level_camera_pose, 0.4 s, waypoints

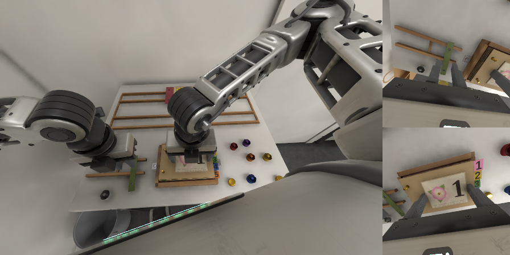R -1 367 146, 0 100 0, 100 0 4, 97. L -186 355 122, 0 100 0, 99 0 16, 26. Base. Head -17 55. Camera 1204, 0 82 57, 100 0 0
R500592286500600500600500504097 L454589281500600500599500516026 B500500500 E500500

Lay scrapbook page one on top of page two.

R500592286500600500600500504110 L454598281
